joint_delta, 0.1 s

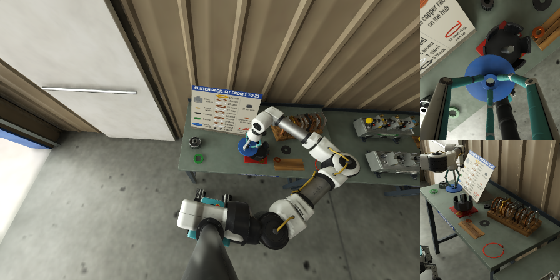R joints 93 49 -97 104 -89 85 30, 476 -165 183, 0 0 -100, -90 -43 0, 35, tips 0 -23 198, 21 14 199, -20 13 200. Torso joints 460. Base. Camera 40 4 1113, 42 9 -91, 20 -98 0

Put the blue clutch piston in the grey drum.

R516556509450514530303485t500528490i463479483m537477482 B500500500
